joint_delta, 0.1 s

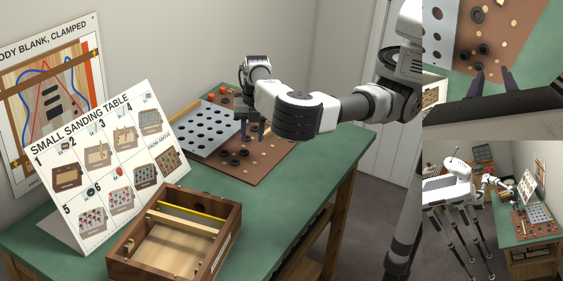R joints -76 102 94 130 84 79 3, 599 74 952, 0 1 -100, -83 -55 -1, 38. Torso joints 686. Base. Camera 19 1117 1758, 47 -68 -57, -82 -57 0

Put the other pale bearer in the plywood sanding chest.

R578492503502503497516500 B500500500
